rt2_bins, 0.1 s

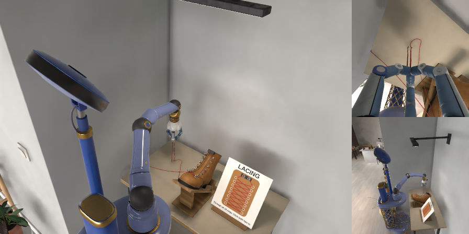R 599 244 1012, 0 -1 -100, 2 -100 1, 0, tips 0 -7 134, 6 4 134, -6 4 135. Base. Camera -517 -618 2174, 65 50 -57, 62 -79 2

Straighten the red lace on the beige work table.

0 128 128 128 128 128 128 255 128 128 128 128 128 128 128 128 128 128 128 128
